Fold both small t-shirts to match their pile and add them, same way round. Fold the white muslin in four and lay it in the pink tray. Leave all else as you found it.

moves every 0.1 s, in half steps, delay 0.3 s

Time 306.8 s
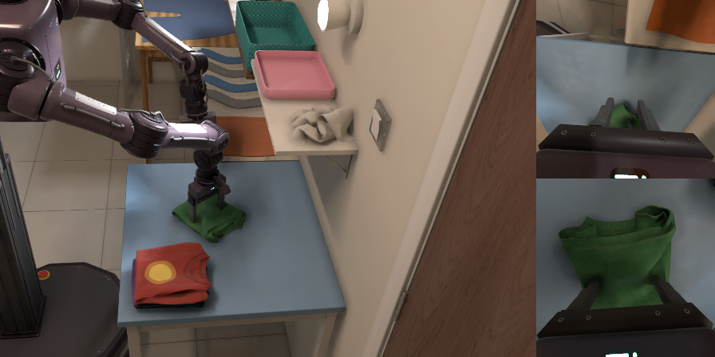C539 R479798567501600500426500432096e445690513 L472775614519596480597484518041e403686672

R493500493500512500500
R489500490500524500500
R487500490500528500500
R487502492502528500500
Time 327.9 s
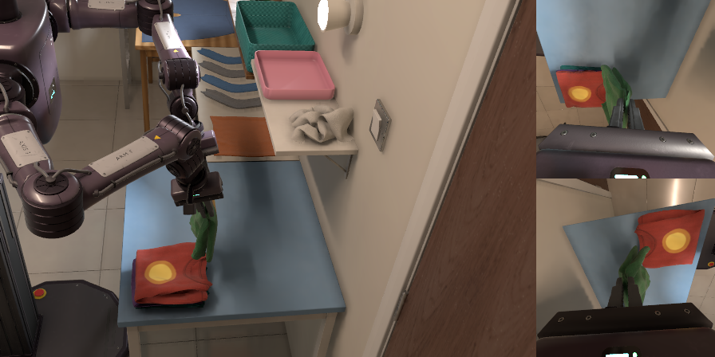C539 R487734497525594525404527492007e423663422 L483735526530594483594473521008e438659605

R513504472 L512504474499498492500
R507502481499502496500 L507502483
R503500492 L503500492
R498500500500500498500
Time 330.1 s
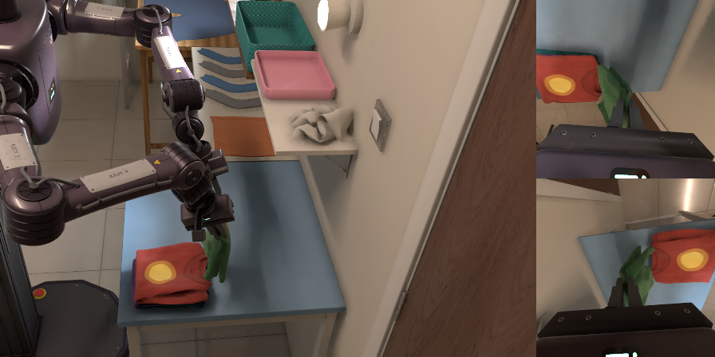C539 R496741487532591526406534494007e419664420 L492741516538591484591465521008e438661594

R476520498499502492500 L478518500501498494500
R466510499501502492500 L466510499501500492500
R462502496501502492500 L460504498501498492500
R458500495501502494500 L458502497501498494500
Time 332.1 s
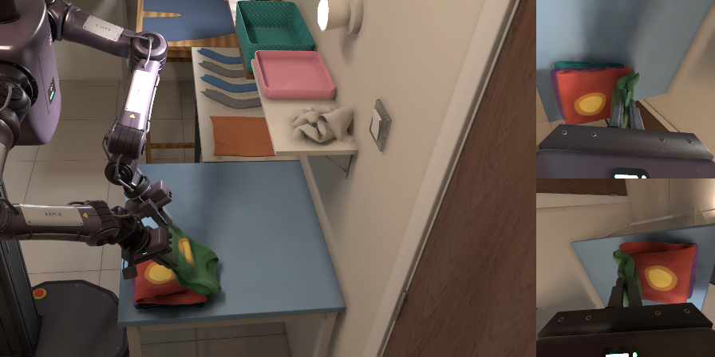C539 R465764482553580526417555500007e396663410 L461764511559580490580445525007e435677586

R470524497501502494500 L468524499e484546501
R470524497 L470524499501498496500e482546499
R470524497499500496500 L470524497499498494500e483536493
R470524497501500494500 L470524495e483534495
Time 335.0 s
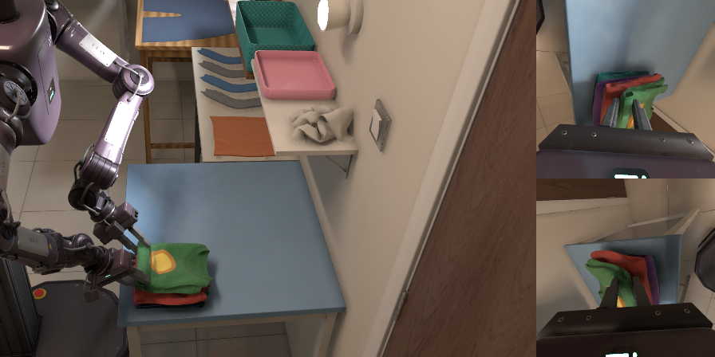C539 R447779480560576527421561503024e398669411 L443779509565576492575439525024e425700585

R458482487497496520503 L454482507497504520503
R472468485497496520500 L463468518497504520500e489518531
R486458488497498516504 L473458528497502518505e491516531
R495462491498500510500 L483462528498498512500e495508519
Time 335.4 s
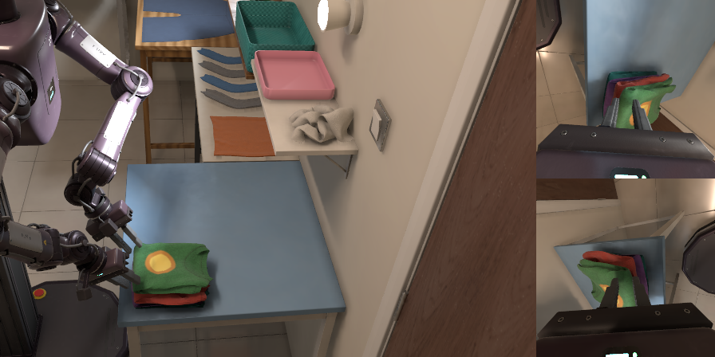C539 R440777478550582527415552500024e393663410 L435777508555582489582448524024e423703588

R499472494499502506500e472480498 L489472518497498506500e512484502
R501478494499502504500 L490474511497498504500e554420476
R503478494500502502500 L492478525501498504500e571374463
R503472492499504504500 L493474543503496505500e553386482
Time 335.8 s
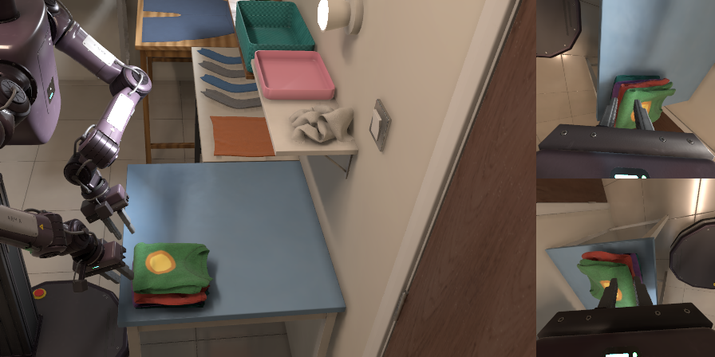C539 R438769476543587525410544499028e385654409 L431769513547587487587457525029e423704593

R505466493501504504504 L492468551501494506504e532416505
R507464493501504504500 L491466553501494508500e524424516
R507466493499504504500 L495466554501496508500e520424526
R510468489499504504500 L501470557501496506500e517422533
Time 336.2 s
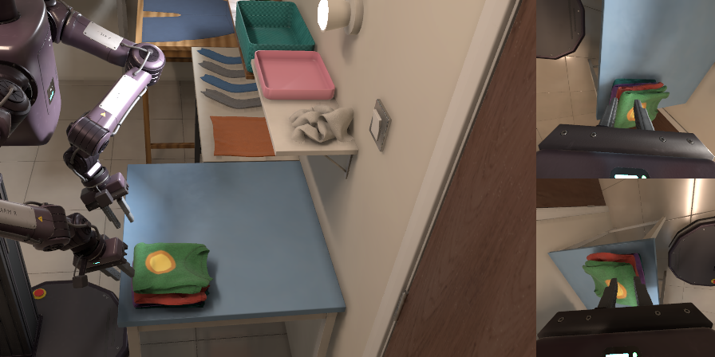C539 R440764473541588525409542501032e380651409 L430764521545589488587460527033e435681590

R512470488499504504503 L505472559501496506503e512420540
R514472490499506504500 L508474562501496508500e504420549
R516476490499506504500 L512476567499496508500e497436568
R518478491501504504500 L517478572499496506500
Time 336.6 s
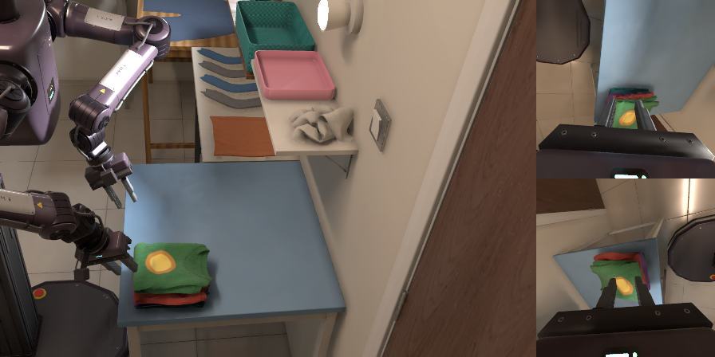C539 R442757471539589523408539504035e376647410 L430757533540591490588464530036e438664597

R522480491501504504504 L520480576499496506504
R524484492499504504500 L526486579499496506500
R523488494499504504500 L527490573501496506500
R519494495499502504500 L523492558
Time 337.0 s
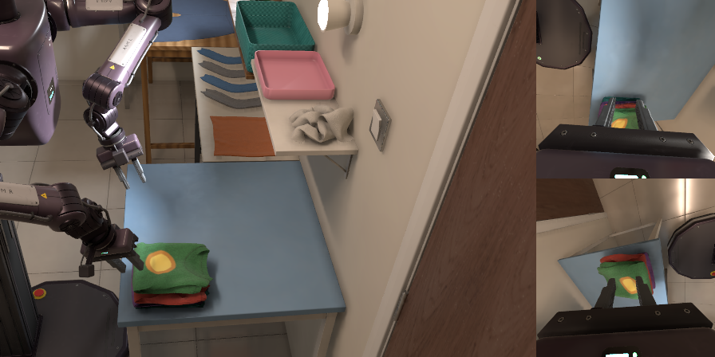C539 R447752469537590522407536508039e375648410 L434752548536593490589469533040e435653615

R511496496500502502500 L516496539500498502500
R504496499 L505498519
L499498506
L498498502500500500500
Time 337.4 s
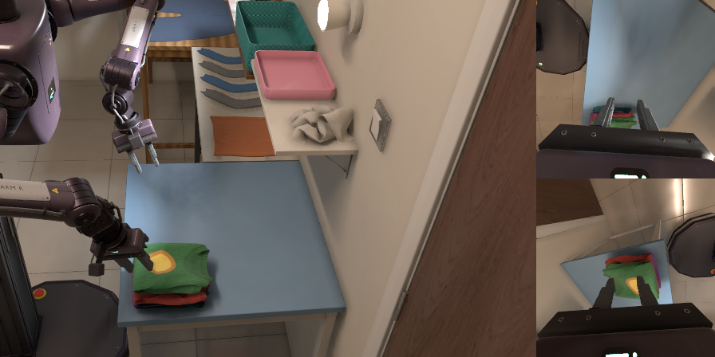C539 R451750467535591521406533510039e377649409 L439751561533594491589472535040e428651632

hold
hold
hold
hold
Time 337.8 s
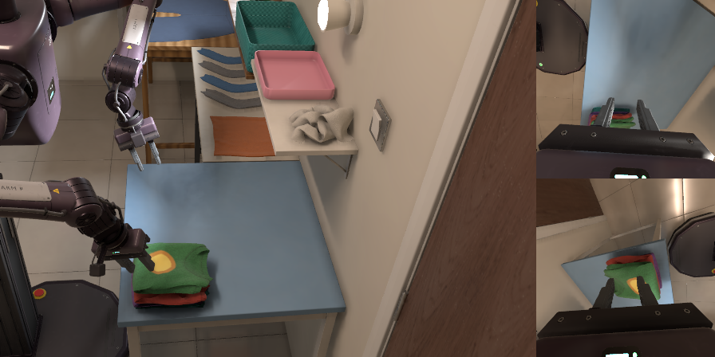C539 R451750467535591521406533510039e377649409 L440750562533594491589472535040e427651633

L498500500
hold
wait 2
R505486507500504500500 L499500508
R514470514502510498500 L497498516498502502500e487492520
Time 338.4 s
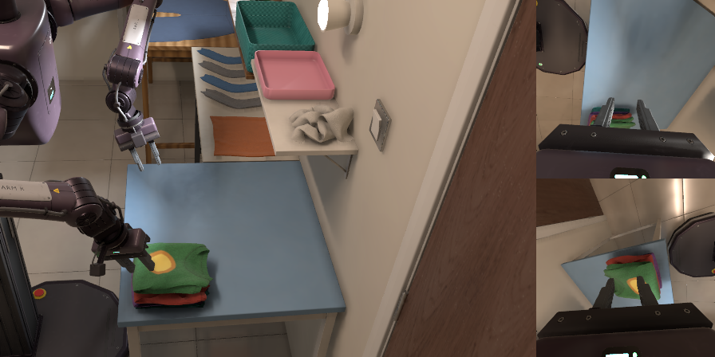C539 R451750467535591521406533510039e377649409 L440751561533594491589472535040e428651633

R524450524507516497500 L498498526494504501500
R529438533509520497500 L499500534494504501500
R534432538509524495500 L496500536494504501500
R536432540509524495500 L497498534492504501500
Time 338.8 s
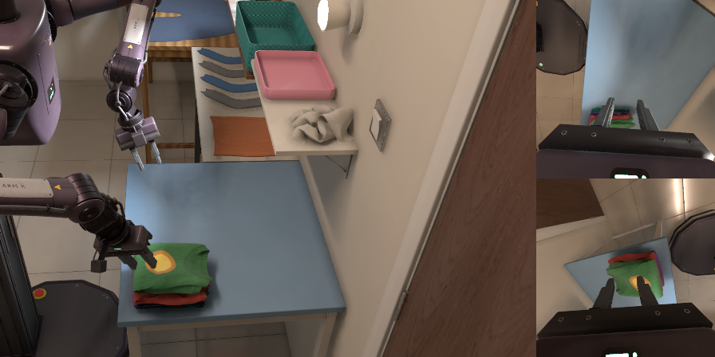C539 R454746469537591521407534516039e378650409 L440750563532594490590473534040e424650638

R536434540509524497500 L499498532492502501500
R535436544509526497500 L501500533493504503500
R537440546509526495500 L501498533493504503500
R537442546509524495500 L501498533492504501500e440522547
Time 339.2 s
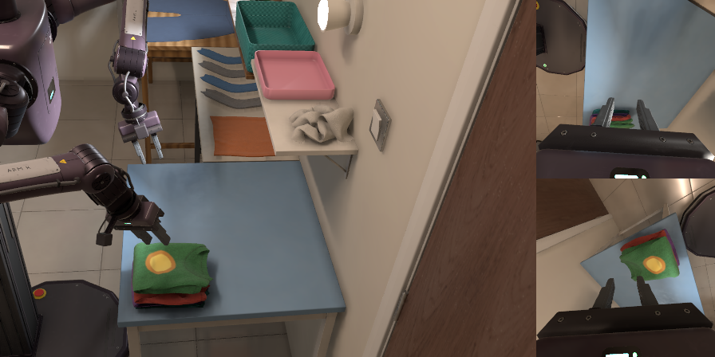C539 R462731477543588520413535534039e385654409 L440751571531594484591476533040e414651650

R534442550511522498500 L499500532490504500500e432522546
R532442556511522498500 L499500532490504500500e439516537
R531444558511522496500 L501498531490504500500
R531444560511522496500e596494544 L501500529490504500500
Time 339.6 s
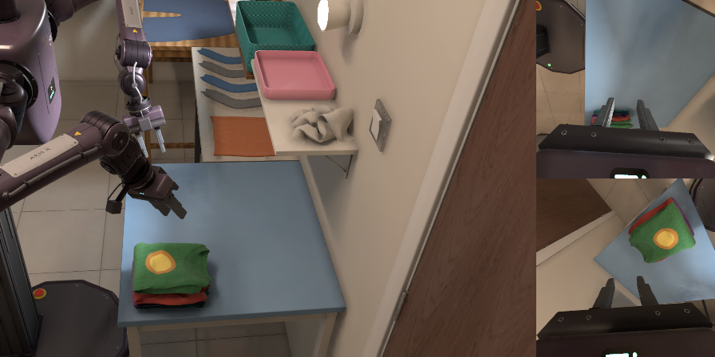C539 R470719487549586518422534552039e402659412 L440751578529593478592479532040e400654660

R531446562512522498500e589466551 L501500529490504500500e446520524
R528448563511520498500e577444553 L501500529492504501500e448520520
R528452563511520498500e567432559 L499500530491504503500
R530452566512522498500e559430562 L501496529489504502500
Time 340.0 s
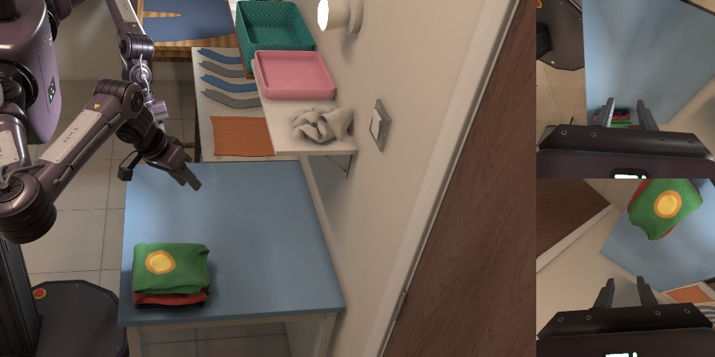C539 R478706500553583517432530567039e422657421 L441751584527591469594482530040e387657666

R532458566513522496500e550434565 L502498527490504500500
R534462564511522496500e543434570 L504498527490504500500
R536466565512522498500e537440573 L504500527490504500500
R538472565514520498496e527440573 L503500529490506500500
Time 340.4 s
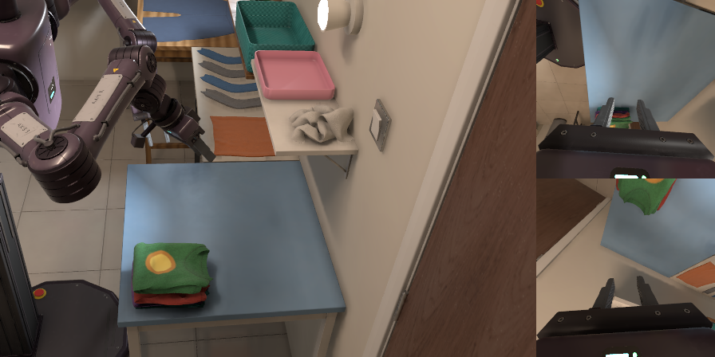C539 R485696514557581515444525579039e435643434 L442751591525589462595485529040e378658669

R540476567514520498500e518436576 L503498529490506500500
R543474570514520500500e513436583 L504498527489506502500
R545476570514520500500e515456585 L504498527489506502500
R548478568514520500496 L505498529490506500500
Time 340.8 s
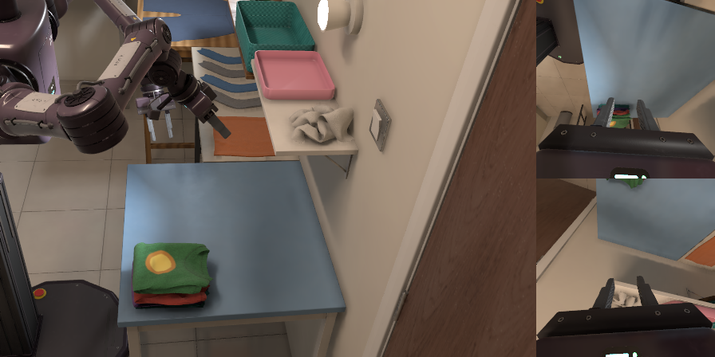C539 R494689529561579513459517589039e441628450 L443751597523586454596488526040e372659670

R553484563514520500500 L505498529490506500500
R556488558514520498497 L506498525488506502500
R559494548512516498500 L506500525489504502500
R561504538508512499500 L506500523490504500500
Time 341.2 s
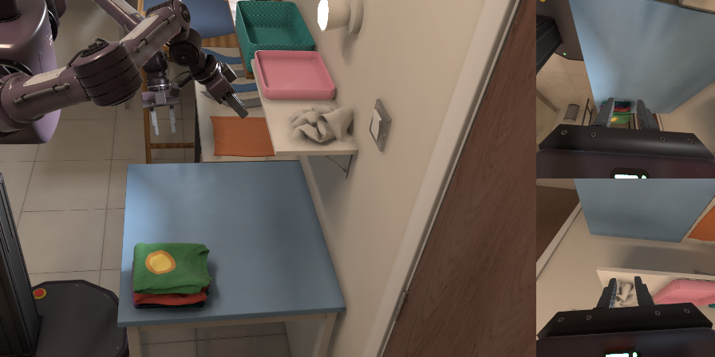C539 R505685545562578511474508596031e445622468 L444751604520582446597491522040e369659670

R564518529e513518557 L505498521490504500500
R563530524 L505498521491504503500
R550532518 L503498517493502503500
R535528510 L502498511496500501500
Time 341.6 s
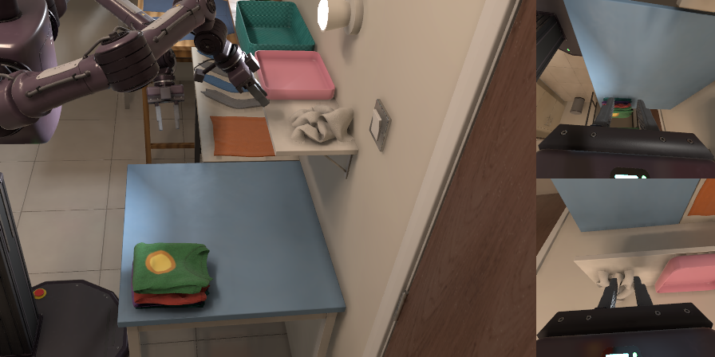C539 R519685555563577509485501599028e448625482 L446751610517577439598494519040e369659670

R518514501 L501498504498500500500
hold
hold
R496500497
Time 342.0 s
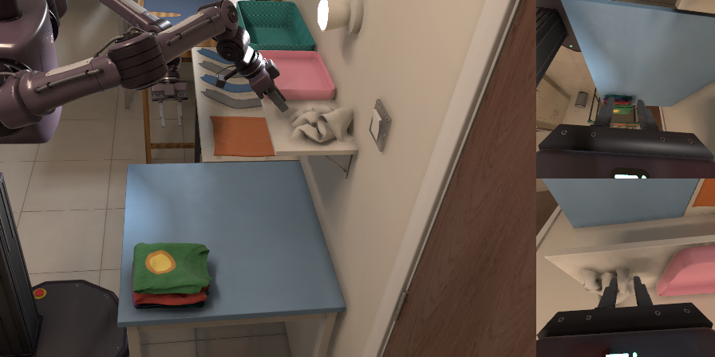C539 R529691560563577509485501599028e450630488 L447751614515574435598496518040e370659670

hold
hold
R497500495 L499498496
R497500493 L499498494
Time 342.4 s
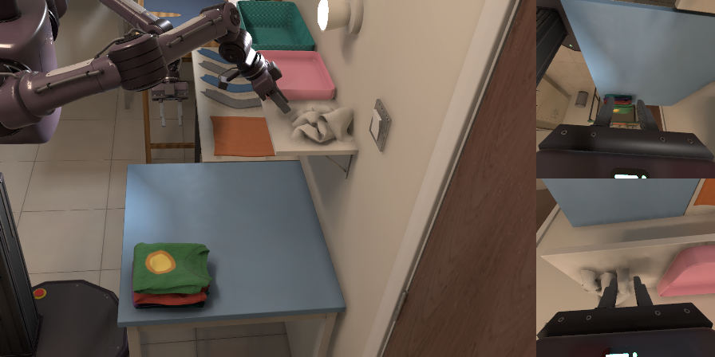C539 R529691560564577509485501599028e450630488 L447751613515574435598496518040e371659670

R497500493
hold
hold
R500500498
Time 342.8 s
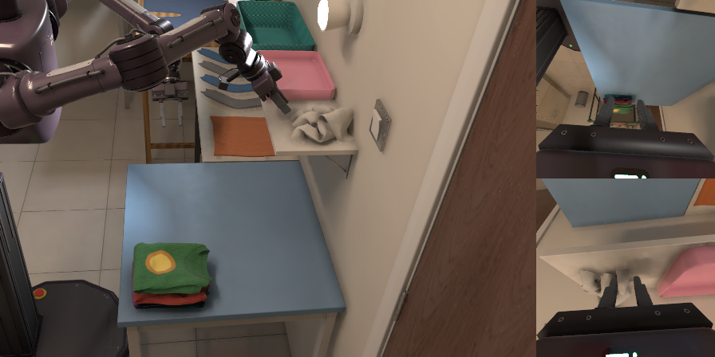C539 R529692559564577509485501599028e450630487 L448751613515574435598496518040e371659670

R504502499
R508506499
R510508500
R510510500
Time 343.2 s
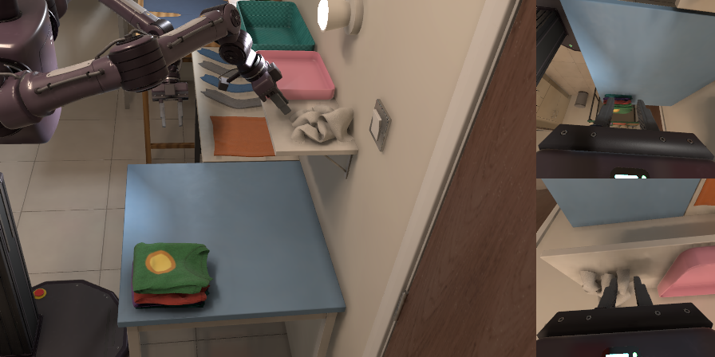C539 R530692559564577509485501599028e450630488 L448751613515574435598496518040e371659670

R508512499
R506512499
R506512499
R504512499
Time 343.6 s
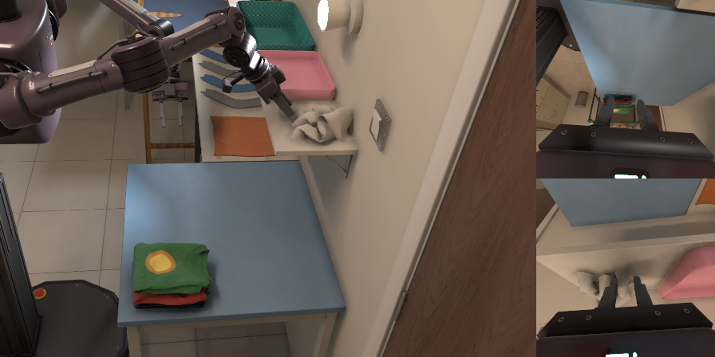C539 R533694560563577509485501599028e451632490 L448751613515574435598496518040e371659670

R502512498
R502510498
R501508496
R499504496
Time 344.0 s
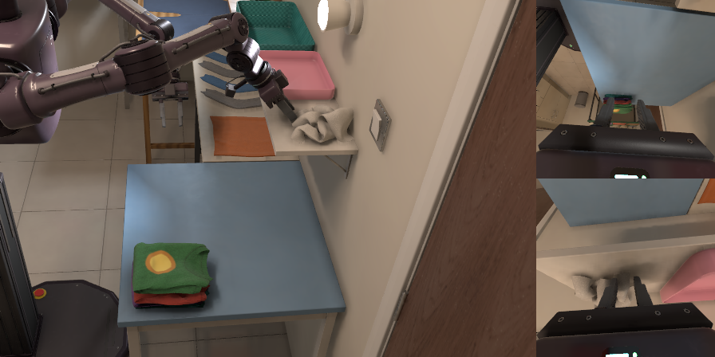C539 R534698560563577509485501599028e452634491 L448751613515574435598496518040e371659670

hold
hold
R499504496500500500496
R499508496
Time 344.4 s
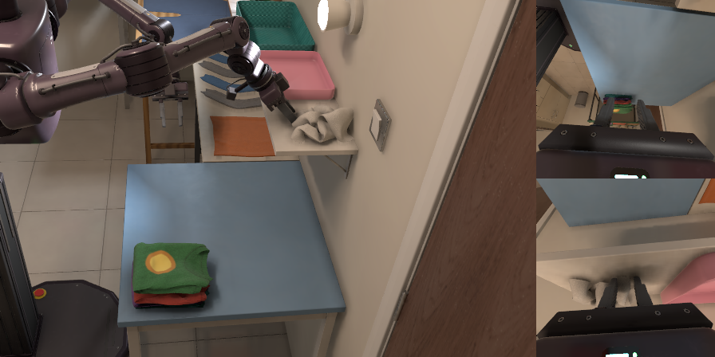C539 R535699560564577509485501599028e452635491 L447751613515574435598496518040e371659670

R499508494502500500494
R499508492
R500508488500500502494
R500508488
R500508490498502502494
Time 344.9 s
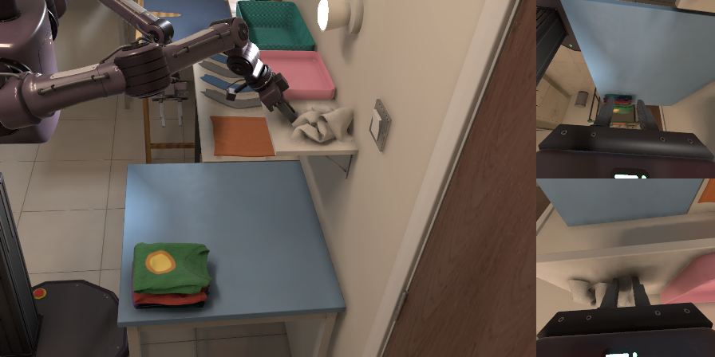C539 R535699560564576510484500599022e452635490 L447751613515574435598496518040e371659670

R500508488
R500508486500500502496
R501508484
R501508482498502502497e497498506
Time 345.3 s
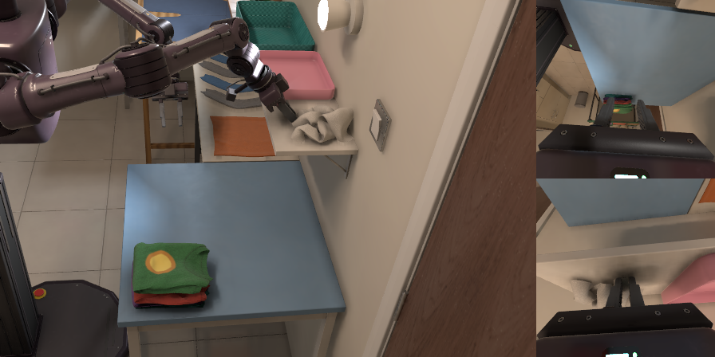C539 R535699560564576510485500599012e452635490 L447751613515574435598496518040e371659670

R501508482
R500508486
hold
hold
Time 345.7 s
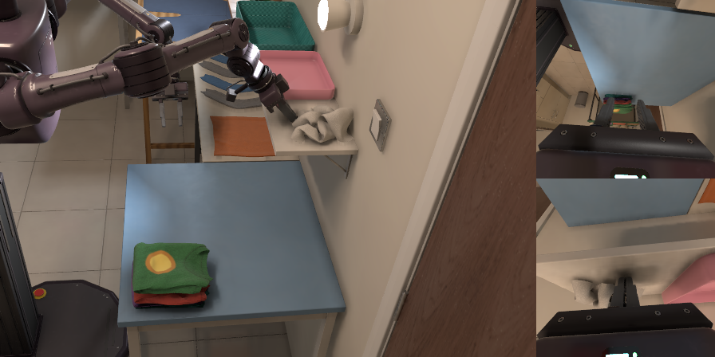C539 R535699559564576510485500599002e452634489 L447751613515574435598496518040e371660670

R498498488498500502504
R494486489
R486468496
R477454502
R467452501496494499500
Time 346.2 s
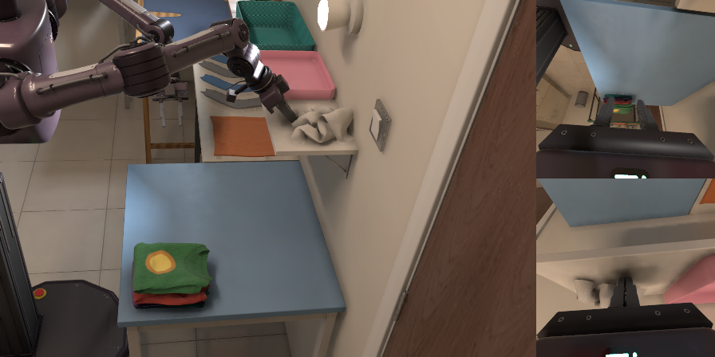C539 R535698557563577509485501599002e451633488 L448751613515574435598496518040e371660670

R464456498494486499500
R459462493492484501500
R455466489491484503500e487472482
R451470490491482503500
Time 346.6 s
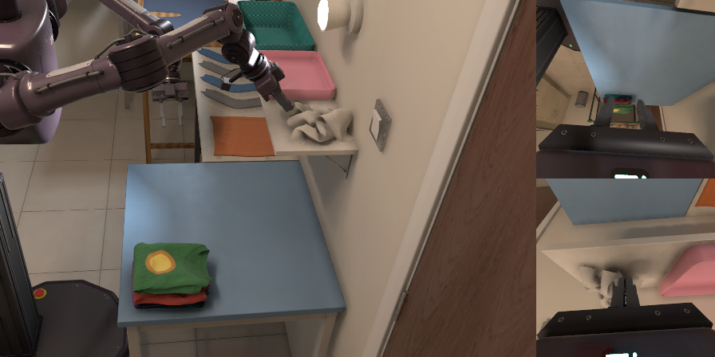C539 R529689558563577511479503598002e449628486 L447751613515574435598496518040e371660670

R449474490492482501500
R449482492491480503500
R448488494491478505500
R446492493491476507500
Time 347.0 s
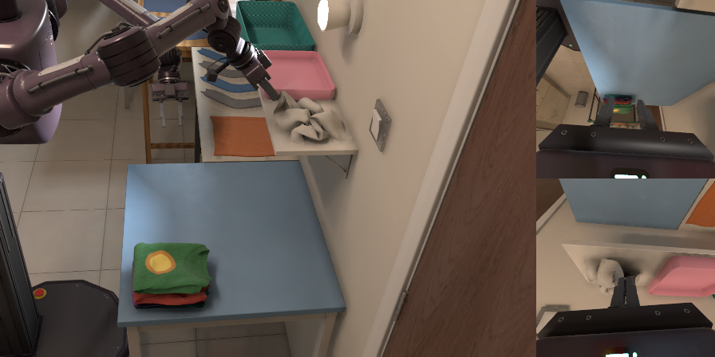C539 R519682557561578514467509594002e447623479 L448751613515574435598496518040e371660670

R445492491491476509500
R445492491491474509500e489488478
R443494491491474509500e489488480
R440494492493474507500e491492480
